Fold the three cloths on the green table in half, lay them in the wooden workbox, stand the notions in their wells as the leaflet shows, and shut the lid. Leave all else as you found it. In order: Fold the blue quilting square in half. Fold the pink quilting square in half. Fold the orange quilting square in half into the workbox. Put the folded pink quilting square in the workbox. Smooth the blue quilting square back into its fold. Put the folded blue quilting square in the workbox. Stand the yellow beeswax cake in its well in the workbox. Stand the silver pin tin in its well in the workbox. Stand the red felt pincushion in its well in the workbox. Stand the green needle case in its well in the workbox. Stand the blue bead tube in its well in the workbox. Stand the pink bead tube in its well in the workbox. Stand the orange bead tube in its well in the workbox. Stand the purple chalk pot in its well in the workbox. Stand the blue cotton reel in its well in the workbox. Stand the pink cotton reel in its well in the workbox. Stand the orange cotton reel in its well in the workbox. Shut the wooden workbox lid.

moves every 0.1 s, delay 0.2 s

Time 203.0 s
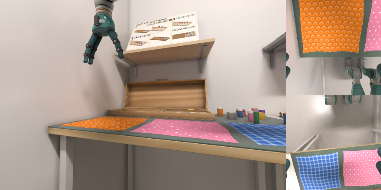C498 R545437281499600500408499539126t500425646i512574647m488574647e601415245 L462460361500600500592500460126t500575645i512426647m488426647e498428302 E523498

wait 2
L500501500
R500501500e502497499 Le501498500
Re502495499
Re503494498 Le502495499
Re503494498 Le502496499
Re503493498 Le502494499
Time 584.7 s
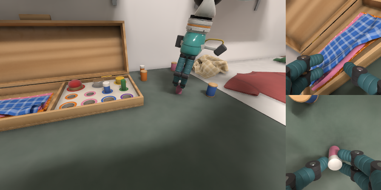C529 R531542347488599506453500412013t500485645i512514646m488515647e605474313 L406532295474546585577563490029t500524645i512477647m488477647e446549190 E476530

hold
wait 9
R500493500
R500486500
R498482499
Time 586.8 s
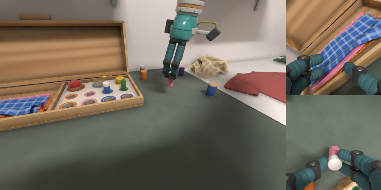C529 R520533343488599506455500411013t500485645i512514646m488514647e599474318 L405532295474546585577563490029t500524645i512477647m488477647e446549190 E476530

R465500488500498500500e471508512
R465501489500498500500e469506511
R465500489
R465501490501498500500
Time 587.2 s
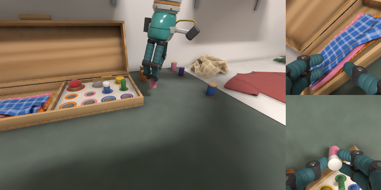C529 R506532337488599506457500410013t500485645i512514646m488514647e587478323 L406532295474546585577563490029t500524645i512477647m488477647e446549190 E476530

R465502490
R465503490500498501500
R465503491
R465503491500499500500
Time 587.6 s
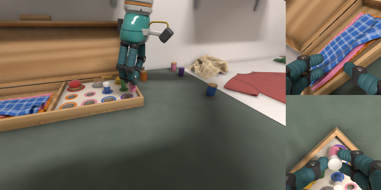C529 R491533333488599506459500409013t500485645i512514646m488514647e572481327 L406532295474546585577563490029t500524645i512477647m488477647e447549190 E476530

R466502492500499500500
R468503496
R470504501
R473503505501499500500
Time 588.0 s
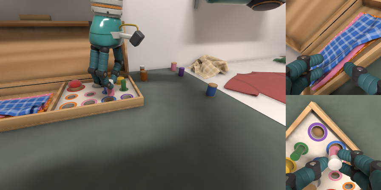C529 R476534329487599505461500408013t500485645i512514646m488514647e557484328 L405532295474546585577563490029t500524645i512477647m488477647e447549190 E476530

R476503508
R481503511
R486503513
R489502515
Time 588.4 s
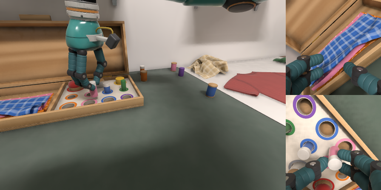C529 R464535331488599505462500408013t500485645i512514646m488514647e546484327 L406532295474546585577563490029t500524645i512477647m488477647e447549190 E476530

R492502514
R496502509
hold
hold
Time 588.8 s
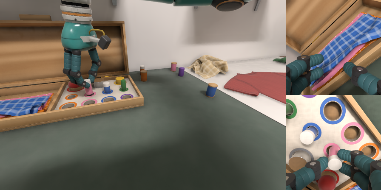C529 R459537337488599505462500408013t500485645i512514646m488514647e540484326 L406532295474546585577563490029t500524645i512477647m488477647e447549190 E476530

hold
R500501500
R500502501
R500503501
R500503500
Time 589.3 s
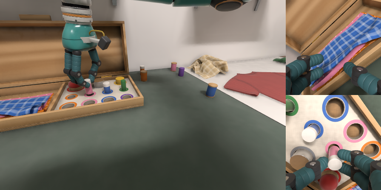C529 R459537338487599506462500408013t500485645i512514646m488514647e540484326 L406532295474546585577563490029t500524645i512477647m488477647e447549190 E476530

R500504500
R500504500
R500504500
R500504500
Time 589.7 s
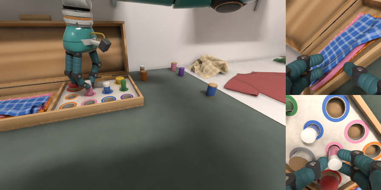C529 R459538338487599506462500408013t500485645i512514646m488514647e540485326 L406532295474546585577563490029t500524645i512477647m488477647e447549190 E476530

R500504500
R500504500
R500503499
R500502499
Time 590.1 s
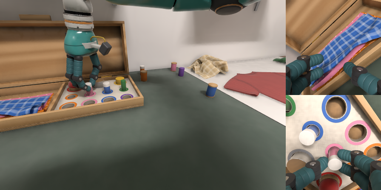C529 R459540338487599506462500408013t500485645i512514646m488514647e540486326 L406532295474546585577563490029t500524645i512477647m488477647e447549190 E476530

R500501500
hold
hold
Rt500504499i500497500
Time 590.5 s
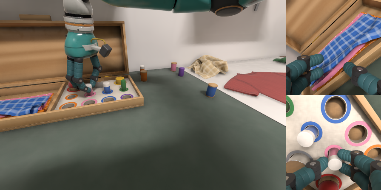C529 R459541338487599506462500408013t500485645i512514646m488514647e540486326 L406532295474546585577563490029t500524645i512477647m488477647e447549190 E476530

Rt500501500i500499500m500498500
Rt500499500i500501500m500501500
Rt500498500i500502500m500502500
Rt500497500i500504500m500504500
Rt500496500i500505500m500505500
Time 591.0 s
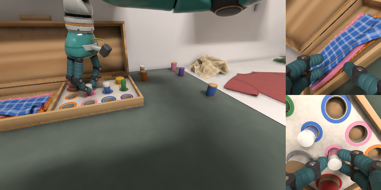C529 R459541338487599506462500408014t500484646i512514647m488515647e540486326 L406532295474546585577563490029t500524645i512477647m488477647e447549190 E476530

Rt500495500i500506500m500506500
hold
hold
Rt500499500
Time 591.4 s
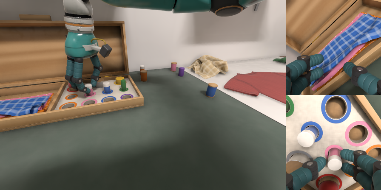C529 R459541338487599506462500408023t500480646i512519647m488520647e540486326 L406532295474546585577563490029t500524645i512477647m488477647e447549190 E476530

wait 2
R500497500
R500494500
R500491500
R501489500
